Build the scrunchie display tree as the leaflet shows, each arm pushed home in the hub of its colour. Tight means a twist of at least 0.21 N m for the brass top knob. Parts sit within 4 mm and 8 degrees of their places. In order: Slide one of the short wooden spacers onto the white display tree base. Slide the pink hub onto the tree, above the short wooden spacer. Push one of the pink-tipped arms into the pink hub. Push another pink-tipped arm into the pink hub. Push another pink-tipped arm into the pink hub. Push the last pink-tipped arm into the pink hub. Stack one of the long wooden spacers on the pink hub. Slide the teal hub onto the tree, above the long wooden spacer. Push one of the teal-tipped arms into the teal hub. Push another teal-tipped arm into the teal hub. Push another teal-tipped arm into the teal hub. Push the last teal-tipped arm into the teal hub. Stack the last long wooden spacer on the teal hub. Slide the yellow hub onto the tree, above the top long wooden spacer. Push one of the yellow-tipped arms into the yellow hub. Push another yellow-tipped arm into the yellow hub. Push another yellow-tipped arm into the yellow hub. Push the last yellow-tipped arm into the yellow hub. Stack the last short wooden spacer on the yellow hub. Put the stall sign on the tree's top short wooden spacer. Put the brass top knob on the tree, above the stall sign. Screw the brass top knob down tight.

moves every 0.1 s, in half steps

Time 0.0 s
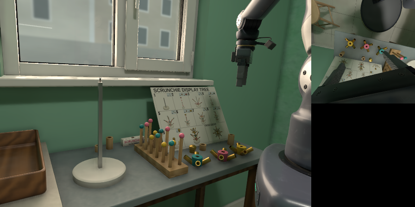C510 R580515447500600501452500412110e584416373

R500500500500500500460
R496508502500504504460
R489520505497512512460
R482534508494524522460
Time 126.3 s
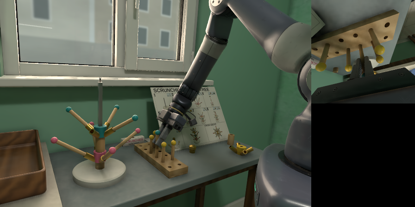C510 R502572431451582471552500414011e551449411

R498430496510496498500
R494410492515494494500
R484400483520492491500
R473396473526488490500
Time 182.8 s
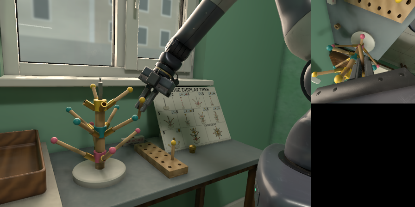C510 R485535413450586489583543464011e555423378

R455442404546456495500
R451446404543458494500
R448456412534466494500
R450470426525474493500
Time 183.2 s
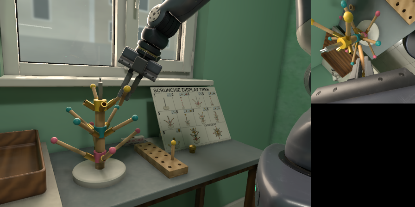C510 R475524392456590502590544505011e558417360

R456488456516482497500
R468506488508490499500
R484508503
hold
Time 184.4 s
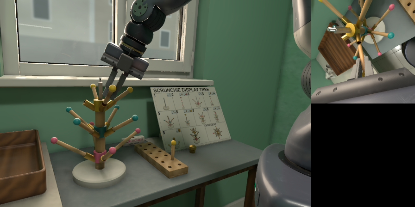C510 R468523387457590506589541516011e555418358

R499502507500498500500
R497506512
R497508512500498500500
R496508511
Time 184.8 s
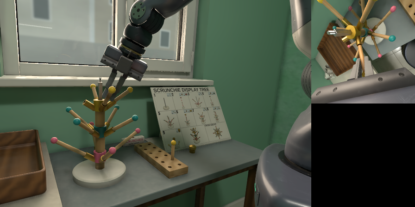C510 R467525389457590505589541518011e553419360

R495510513
R493510514
R492510517
R491514519
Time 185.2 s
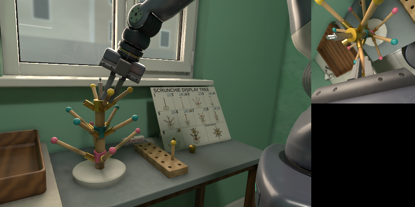C510 R466526391457590505589541518011e551420361

R490516522
R491514519
R495510513
hold
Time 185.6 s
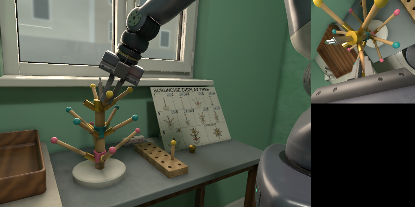C510 R464528393457590505589541518011e549422363

R500504504
R502500499
R502498499
R504496498
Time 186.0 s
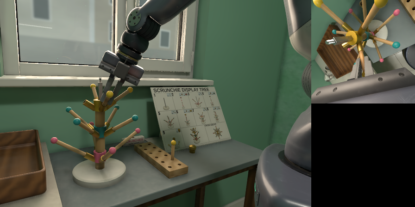C510 R465528393457590505589541518011e549421363

hold
hold
R502498499
hold
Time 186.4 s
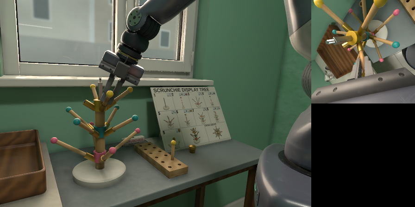C510 R465528393457590505589541518011e549421362

hold
hold
R502498499500500500516
hold
hold
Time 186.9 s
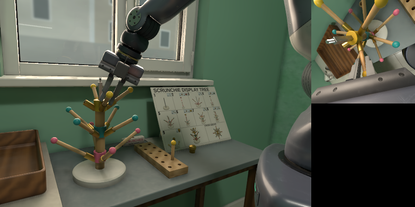C510 R465528393457590506589541518020e549421362

hold
hold
hold
R503492507
R507480516
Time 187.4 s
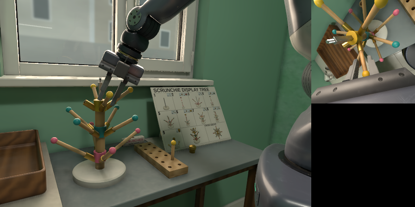C510 R465528393457590505589541518027e550421362

R523470527497500499500
R546468534490502498500
R574482533483504497500
R600506523473506492500
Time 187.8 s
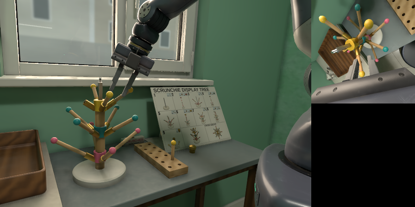C510 R471522399458591502590541515027e556419364

R613530518467508489500
R610544521461510487500
R603554529458510484500
R594560539455510483500
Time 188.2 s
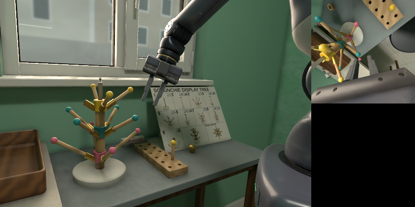C510 R494529404465592480594535499027e560420373

R583564549457510482500
R573568555459508481500
R562570562461508480500
R550572570462508479500
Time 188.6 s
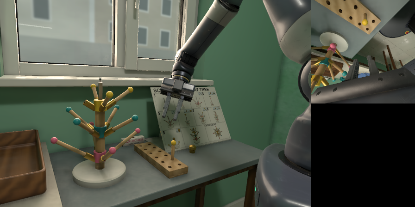C510 R513545417476584451597517482027e556434397

R537572569468506481500
R524570559476504486500
R512558543483504490500
R505542522490502493500
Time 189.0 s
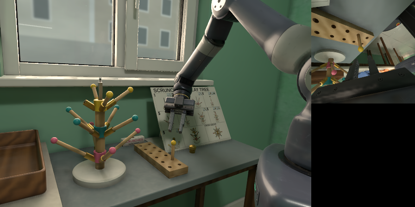C510 R519560430483574435597502477027e553454415

R501526508
R500508500500500500500
R499500498
hold
hold
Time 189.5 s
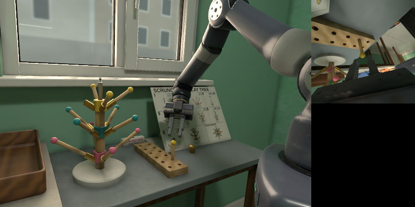C510 R519563431484573434597501476027e553458418

hold
hold
R501498497
hold
R499498498
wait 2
R501514493
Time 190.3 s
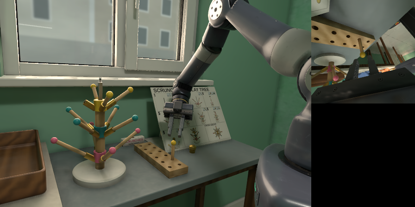C510 R518563431483573434597501476027e552458417

R499534487
R497554484
R496562482
R497552484
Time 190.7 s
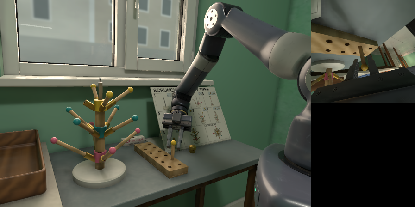C510 R518575427484573434597500476027e550464420

R500534489
R499516494
R501504497
hold
hold
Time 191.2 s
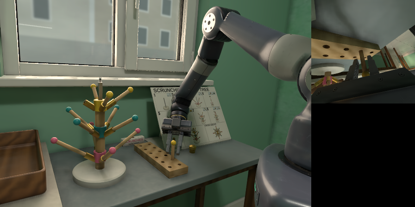C510 R517578426484573434597501476027e549467421

R500498500500500500473
hold
hold
hold
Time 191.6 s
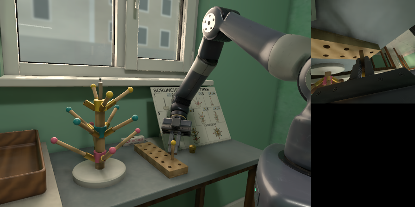C510 R517578427484573434597501476011e549467421

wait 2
R502498499
R502486499
R501468497
R501450497501502497500
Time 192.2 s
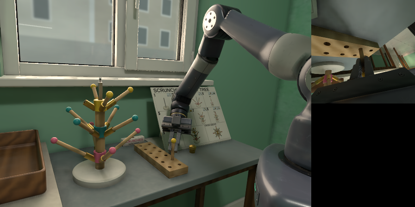C510 R517575427483573434597501476011e550464420

R500436496504504494500
R496414491509508490500
R488396483514510487500
R481388471517514484500
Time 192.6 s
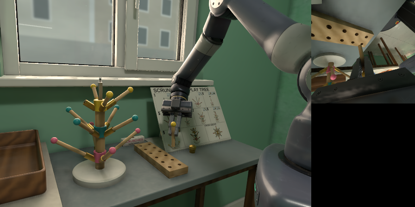C510 R516557425485579440596496471011e552448410

R473390464518518481500
R464394457522520480500
R456402450523522479500
R445410446525526478500
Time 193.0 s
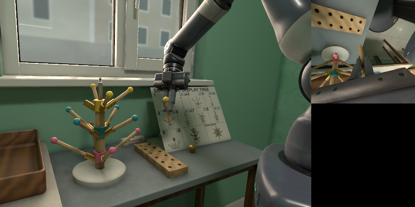C510 R510537417489588453590489458011e554429389

R438418444526528480500
R427426445527528482500
R419436446529530483500
R412448449530530484500
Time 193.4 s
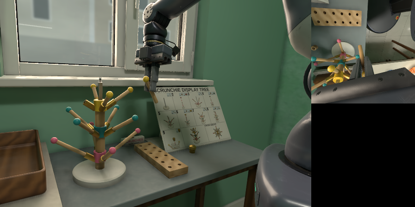C510 R493518403497597477575487435011e553422371

R405456453529530487500
R394468457529532487500
R390480464530530489500
R386494474530528493500
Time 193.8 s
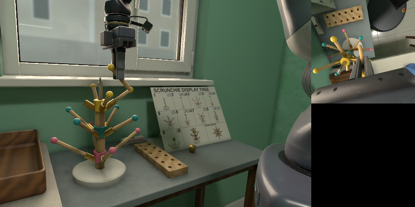C510 R470511394504600500558497418011e542425364

R385506483529526496500
R386520494524524496500
R390530503523522497500
R408538515520518500500
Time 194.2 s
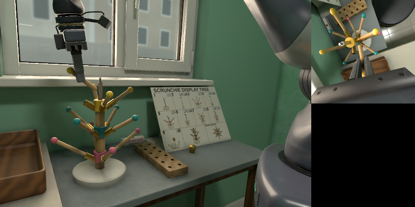C510 R445515392510598517542512410011e520441362

R429542523516512502500
R461536526510508502500
R487528521505504502500
R501512513503502501500
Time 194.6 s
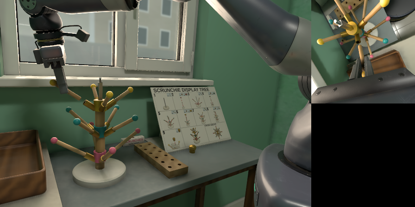C510 R435523396510596525536520409011e511454363

hold
hold
hold
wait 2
R505498502
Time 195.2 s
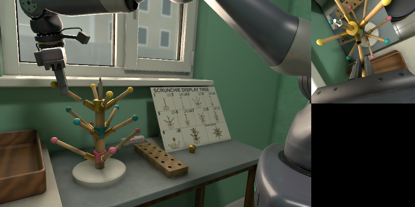C510 R435524396511596525535520409011e510455363

hold
hold
R503498501
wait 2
R508500503501500502500
R511504506
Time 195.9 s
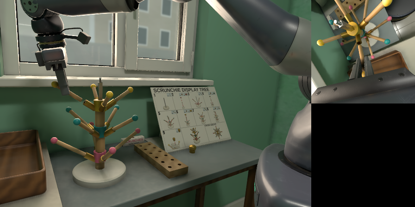C510 R436524397511596525535520409011e511454363

R514504507501500502500
R514506507
R514508507
R517510508
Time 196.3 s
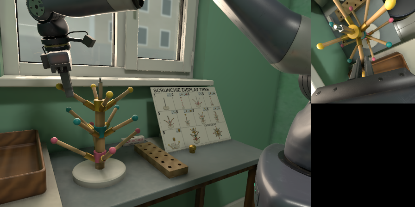C510 R438525398510596526535521409011e513451364

R519512509
R523514512
R523514512502502499500
R520514511
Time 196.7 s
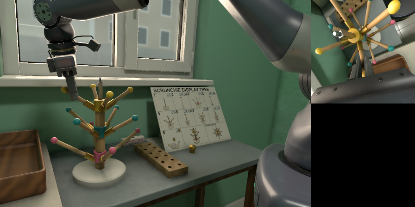C510 R441528400509596526535521409011e515449364

R515508509
R511506506
R506504504
R503500501
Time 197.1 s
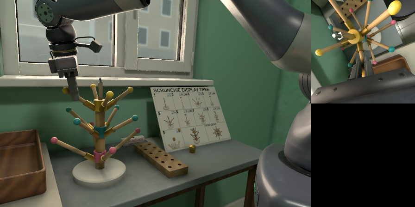C510 R441528400509596526535522409011e515448364

R500498500
R500496500
hold
hold
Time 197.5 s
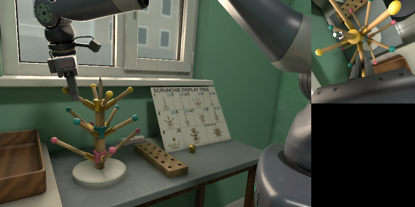C510 R441528400510596526534522409011e514449364

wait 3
R502496499
hold
hold
R502498499500500500536
hold
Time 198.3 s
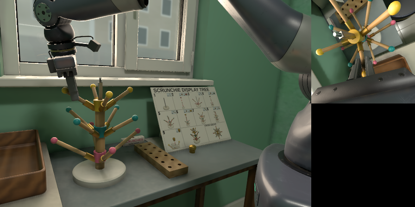C510 R441528400510596526535522409018e514449364

R502498499
hold
hold
hold
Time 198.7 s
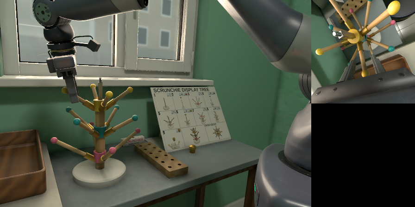C510 R441528400510596526535522409047e514449364

R504496500
R513484501
R520470506499502503500
R517454529499514513500
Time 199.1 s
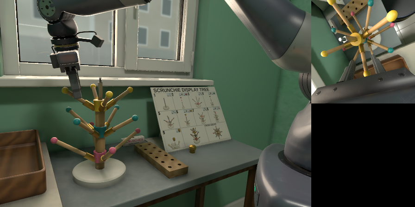C510 R443525400510596526534522408047e516447364

R508446558498528525500
R505446585498544534500
R508452602497556538500
R513470608495562539500
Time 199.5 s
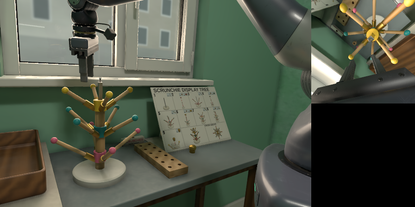C510 R444513420493597524492523403047e524441371

R517488606492564536500
R518508604489564533500
R516526596486564532500
R515554568480564529500
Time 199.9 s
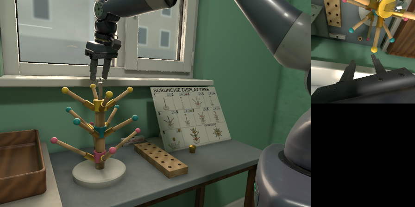C510 R447515439481596521449509414047e528443382

R514576537471562524500
R514588518466562522500
R516588511465562520500
R519590509464562518500
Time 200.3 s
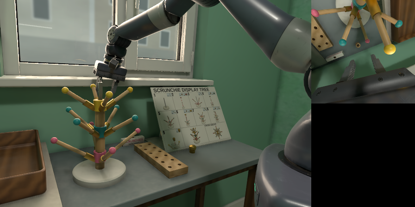C510 R450536445472596507414478454047e528448391

R522588510464562518500
R522584510465564515500
R520582511467566515500
R510574509468564516500
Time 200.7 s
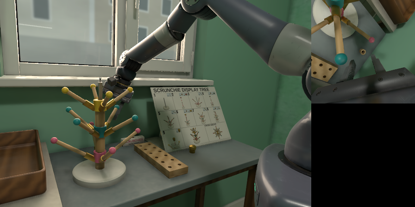C510 R453552448463593499407463499047e529455398

R503564507466564517500
R494554507467562519500
R488546507467562519500
R480538504465562520500
